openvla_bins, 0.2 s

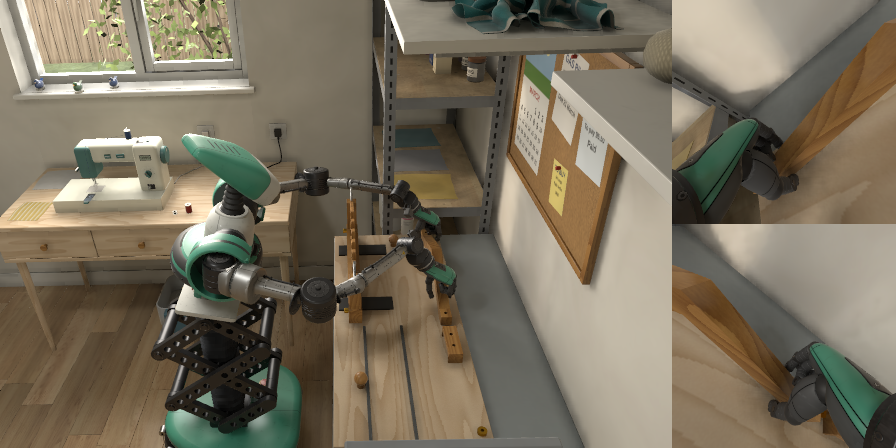R 325 217 1792, 3 85 53, 100 -3 -2, 25, tips 15 18 125, 15 72 126, 6 43 74, -10 40 66, -21 39 60. L 330 60 2074, 3 85 53, -100 3 2, 22, tips 15 -21 125, 15 -72 125, 6 -43 74, -10 -40 66, -21 -39 60. Base. Camera 1185, -3 -85 -52

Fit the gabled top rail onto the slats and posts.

128 128 128 128 128 128 47 128 131 128 128 125 128 128 128 128 128 128 128 128 128 128 128 128 128 128 128 128 40 128 126 128 128 130 128 128 128 128 128 128 128 128 128 128 128 128 128
